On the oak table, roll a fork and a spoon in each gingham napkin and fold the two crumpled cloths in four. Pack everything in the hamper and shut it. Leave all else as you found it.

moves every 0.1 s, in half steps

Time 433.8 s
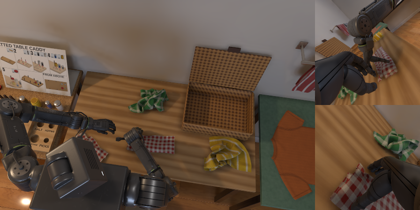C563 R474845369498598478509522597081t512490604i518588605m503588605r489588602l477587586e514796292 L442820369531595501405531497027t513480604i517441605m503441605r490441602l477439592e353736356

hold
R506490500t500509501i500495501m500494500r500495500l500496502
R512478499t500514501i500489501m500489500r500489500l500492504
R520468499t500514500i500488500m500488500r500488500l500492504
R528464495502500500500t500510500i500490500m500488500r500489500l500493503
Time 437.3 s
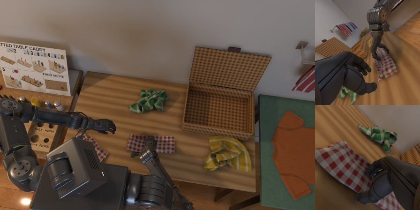C563 R493847357500600499509501600051t513508605i517571605m503571605r489572602l477574592e531791270 L443820369531595501405531497027t513480604i517441605m503441605r490441602l477439592e353736356

R498514500
hold
R500504498
hold
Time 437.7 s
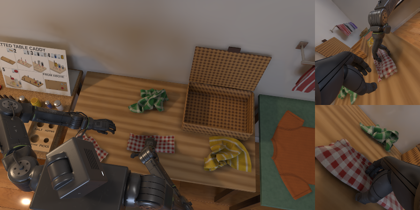C563 R493849357500600500509500600051t513508605i517571605m503571605r489572602l477574592e530792271 L442820369531595501405531497027t513480604i517441605m503441605r490441602l477439592e353736356

hold
Rt500505500i500495500m500495500r500495500l500496500
hold
Ri500495500m500495500r500495500
R500500498t500504500i500495500m500495500r500495500l500497499
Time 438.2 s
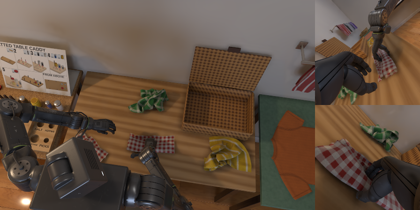C563 R493849357500600500509500600042t513512605i517567605m503567605r489567602l477570592e530792271 L442820369531595501405531497027t513480604i517441605m503441605r490441602l477439592e353736356

Rt500504500i500495500m500495500r500495500l500497500
Rt500504500i500495500m500495500r500495500l500496500
Rt500504500i500495500m500495500r500495500l500495500
Rt500504500i500494500m500495500r500495500
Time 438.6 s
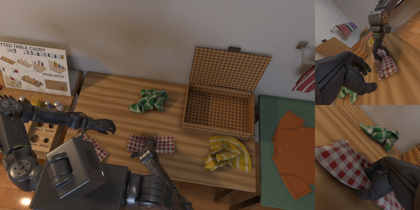C563 R493849357500600500509500600033t513516605i517562606m503561605r489562602l477565592e530792270 L442820369531595501405531497027t513480604i517441605m503441605r490441602l477439592e353736356

Rt500504500i500494500m500495500r500495500l500496500
Rt500504500i500494500m500495500r500494500l500495500
Rt500505500i500494500m500495500r500494500l500495500
Rt500505500i500494500m500495500r500494500l500495500
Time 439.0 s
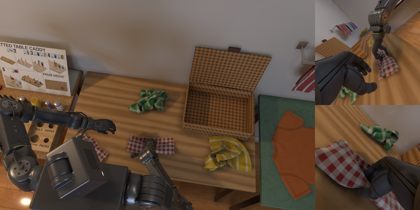C563 R493849357500600500509500600022t513521605i517556606m503555605r489555602l477559592e530792270 L442820369531595501405531497027t513480604i517441605m503441605r490441602l477439592e353736356

Rt500505500i500493500m500495500r500494500l500495500
Rt500505500i500493500m500495500r500494500l500495500
Rt500505500i500492499m500495500r500494500l500494500
Rt500506500i500492499m500495500r500494500l500494500
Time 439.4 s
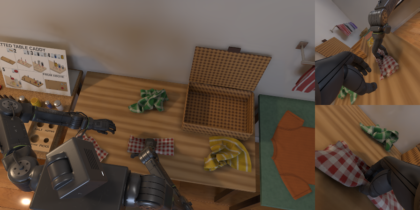C563 R493849357500600500509500600011t513525605i517549606m503549605r489548603l476553592e530792270 L442820369531595501405531497027t513480604i517441605m503441605r490441602l477439592e353736356

Rt500506500i500492499m500495500r500494500l501494500
Rt500507499i500492499m500495500r500494499l501494500
Rt500503499m500494500r500493499l500494500
Ri500496499m500494500l500494500
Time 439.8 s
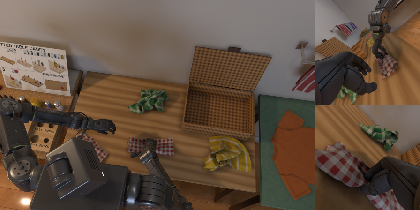C563 R493849357500600500509500600008t513525606i518546607m503545606r489542603l477546592e530792271 L442820369531595501405531497027t513480604i517441605m503441605r490441602l477439592e353736356

Rm500493499l500494500
Rt500515496i499493497m500498498
Rt502529490i498486494m501495496
Rt504540481i498480490m501492494
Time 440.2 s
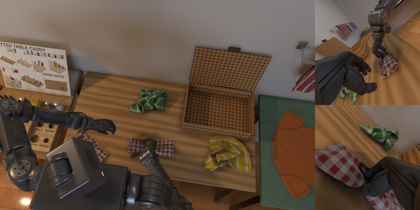C563 R493849357500600500509500600006t513525606i516544606m503542606r488540603l477540592e530792271 L442820369531595501405531497027t513480604i517441605m503441605r490441602l477439592e353736356

Rt504541479i499478489m501490494r501498499
Rr502494497
Rt503534481
Rt502533481
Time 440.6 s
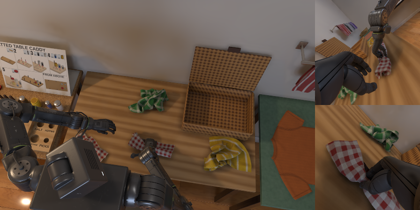C563 R493849357500600500509500600000t516532604i518544606m503540604r490536601l477540592e530792270 L443820369531595501405531497027t513480604i517441605m503441605r490441602l477439592e353736356

hold
hold
hold
hold
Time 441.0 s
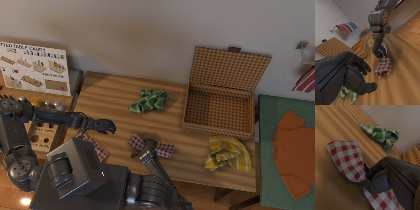C563 R493849357500600500509500600000t516532604i518544606m503540604r490535601l477540592e530792270 L442820369531595501405531497027t513480604i517441605m503441605r490441602l477439592e353736356

hold
hold
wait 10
R500496498
R500492496498500500500
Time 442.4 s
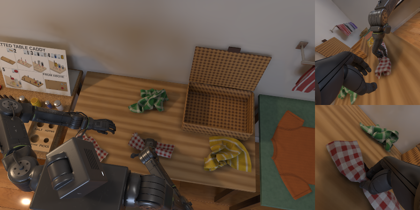C563 R493849357500600500509500600000t516532604i518544606m503540604r490535601l477540592e530792270 L443820369531595501405531497027t513480604i517441605m503441605r490441602l477439592e353736356

R500486494496500500500
R500480494496500500500
R500478494494500500500
R500478492494500500500t502533481
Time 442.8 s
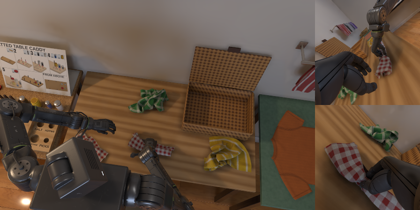C563 R493847357500600497510503600000t516533604i518545606m503539604r490535600l477540592e531791271 L443820369531595501405531497027t513480604i517441605m503441605r490441602l477439592e353736356

R500476492494500500500i497477489
R500478492494500500500
R498478494494500500500
R500480494494500500500m501493496
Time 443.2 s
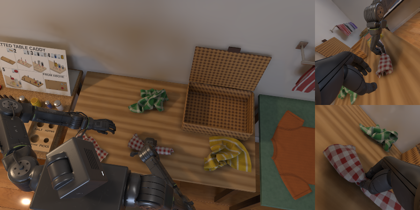C563 R493843356500600494510506599000t516533604i518545606m503539604r490534600l477540592e532791271 L443820369531595501405531497027t513480604i517441605m503441605r490441602l477439592e353736356

R500482494t502533481
R500486496496500502500
Ri497476488
R500494498
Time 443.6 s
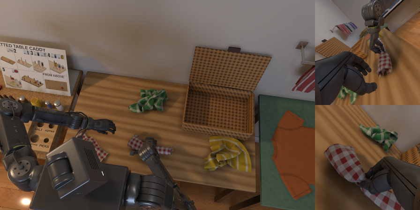C563 R492841355499600492510509599000t516533604i518545606m502538603r490534600l477540592e532791272 L443820369531595501405531497027t513480604i517441605m503441605r490441602l477439592e353736356

hold
hold
hold
R500496494498500502500
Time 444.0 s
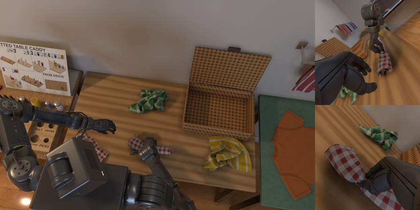C563 R492841355499600491509509599000t516533604i518545606m502538603r490534600l477540592e532791272 L443820369531595501405531497027t513480604i517441605m503441605r490441602l477439592e353736356

R499492488496500506500
R499486482494500510500
R499482476493502512500
R497482474491502514500
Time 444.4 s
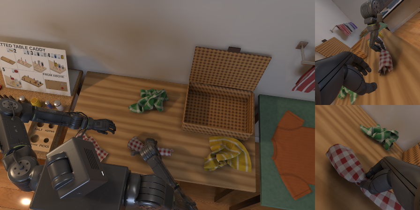C563 R492839352493599488509512599000t516533604i518545606m502538603r490534600l477540592e534790271 L443820369531595501405531497027t513480604i517441605m503441605r490441602l477439592e353736356

R497480472491502514500
R497482472491502514500
R499482470491502514500e522486489
R499484470491502514500e522486489
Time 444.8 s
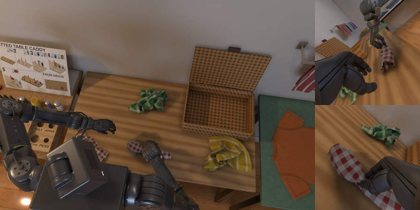C563 R491836348485597483509518598000t516533604i518545606m502538603r490534600l477540592e536788268 L443820369531595501405531497027t513480604i517441605m503441605r490441602l477439592e353736356

R499484470491502512500
R497486470490502510500
R497488472490502510500
R497490476492502508500
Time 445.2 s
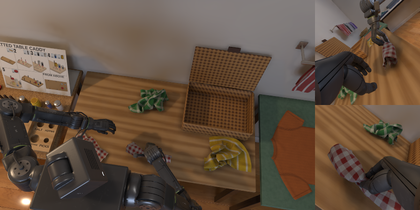C563 R491834343479595478509524597000t516533604i518545606m502538603r490534600l477540592e539786266 L443820369531595501405531497027t513480604i517441605m503441605r490441602l477439592e353736356

R499492480494502506500
hold
R500498492498500502500
hold
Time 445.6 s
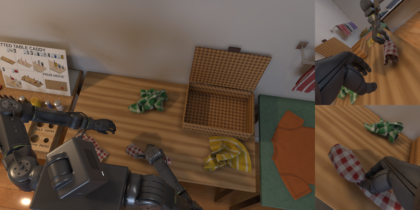C563 R491833341477594477509526596000t516533604i518545606m502538603r490534600l477540592e540786265 L443820369531595501405531497027t513480604i517441605m503441605r490441602l477439592e353736356

hold
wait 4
R500504504496500500500
R500508508492500500500
R503516514488500501500
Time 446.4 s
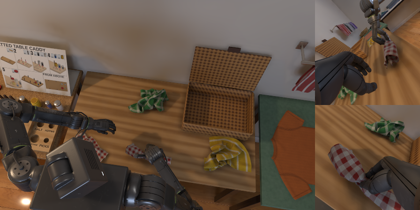C563 R491834342477594475509528596000t516533604i518545606m502538603r490534600l477540592e540786266 L443820369531595501405531497027t513480604i517441605m503441605r490441602l477439592e353736356

R503520520486500503500
R503524524
R503522526496500500500
R503520526502500500500
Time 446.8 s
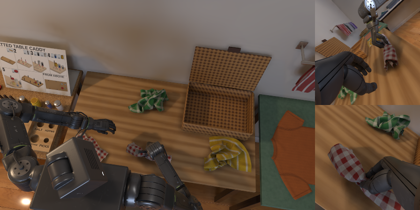C563 R491838345476592469509534594000t516533604i518545606m502538603r490534600l477540592e538788271 L443820369531595501405531497027t513480604i517441605m503441605r490441602l477439592e353736356

R503520526506500500500
R503520526508500500500
R503518526510500498500
R503516524514500495500
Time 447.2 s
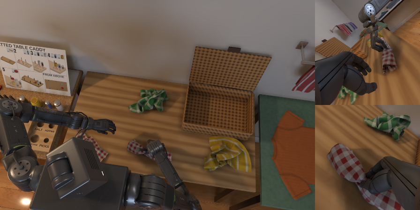C563 R492841350476593472509530595000t516533604i518545606m502538603r490534600l477540592e537789273 L443820369531595501405531497027t513480604i517441605m503441605r490441602l477439592e353736356

R503516522518500495500
R503516522522500495500
R503516520522498493500
R503514520524498493500
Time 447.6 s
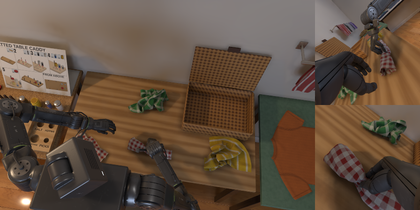C563 R492844354479596482509520597000t516533604i518545606m502538603r490534600l477540592e535790273 L443820369531595501405531497027t513480604i517441605m503441605r490441602l477439592e353736356

R503510516524498493500
R503508512522500493500
R500508508522500495500
R500506506520500495500
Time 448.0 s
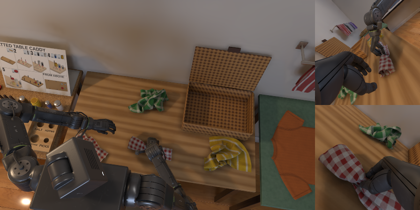C563 R493846357483598493509508599000t516533604i518545606m502538603r490534600l477540592e533790270 L443820369531595501405531497027t513480604i517441605m503441605r490441602l477439592e353736356

R500504506520500495500
R500504504516500495500
R500504502514500495500
hold
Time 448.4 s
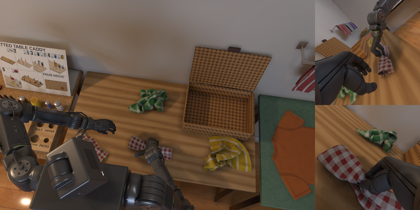C563 R493847358486599503509499600000t516533604i518545606m502538603r490534600l477540592e532791268 L443820369531595501405531497027t513480604i517441605m503441605r490441602l477439592e353736356

R500500500
hold
hold
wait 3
R500498496504500500500
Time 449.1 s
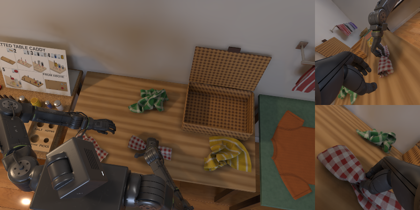C563 R493847359487599505509497600000t516533604i518545606m502538603r490534600l477540592e531791267 L443820369531595501405531497027t513480604i517441605m503441605r490441602l477439592e353736356

R500498494506500498500
R498498492510500496500
R498498492512500495500
R498500490514502495500
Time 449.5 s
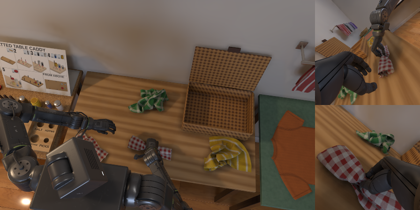C563 R493847358488599509509492599000t516533604i518545606m502538603r490534600l477540592e530791265 L443820369531595501405531497027t513480604i517441605m503441605r490441602l477439592e353736356

R500500490516502493500
R500500490516502493500
R497500488516500493500
R498500490514500493500
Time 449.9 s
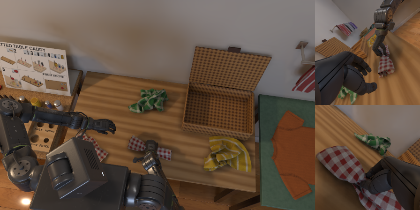C563 R493847357492598517509484598000t516533604i518545606m502538604r490534600l477540592e527791260 L442820369531595501405531497027t513480604i517441605m503441605r490441602l477439592e353736356

R498498490514500493500
R500498492512500495500
R500500494510500498500
R500500496
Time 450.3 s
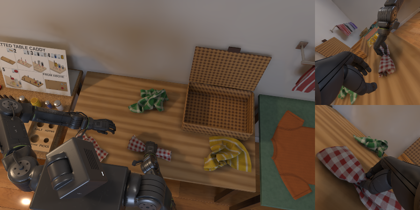C563 R493847356495597523509477597000t516533604i518545606m502538604r490534600l477540592e524791256 L442820369531595501405531497027t513480604i517441605m503441605r490441602l477439592e353736356

hold
hold
hold
hold
Rt501528485i498480491m502496498r500503501l499502500
